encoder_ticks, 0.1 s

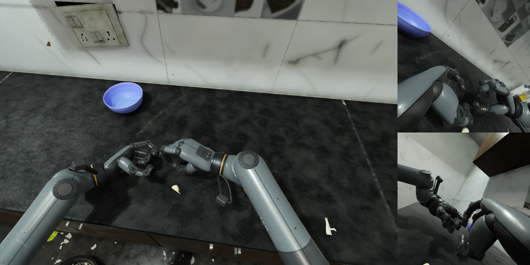R joints 8 35 -24 105 115 -47 -67, 480 -7 71, 6 77 -64, 30 60 74, 13, tips 17 26 108, 26 67 109, 6 44 75, -13 40 67. L joints -15 15 -18 121 60 -41 40, 472 31 72, 2 -98 -21, -98 -6 17, 16, tips 17 -24 108, 26 -69 109, 6 -44 75, -13 -40 66. Torso joints 675. Camera 211 -139 584, 60 9 -80, 14 -99 -1
2144,2446,1772,3246,3351,1516,1288,13,17,26,108,26,67,109,6,44,75,-13,40,67,1877,2224,1842,3422,2729,1581,2504,16,17,-24,108,26,-69,109,6,-44,75,-13,-40,66,675

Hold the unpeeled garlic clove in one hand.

2106,2501,1739,3339,3263,1655,1417,14,17,26,108,26,68,109,6,44,74,-13,40,66,1875,2243,1863,3431,2759,1572,2498,16,17,-23,108,26,-69,109,6,-44,75,-13,-40,66,675
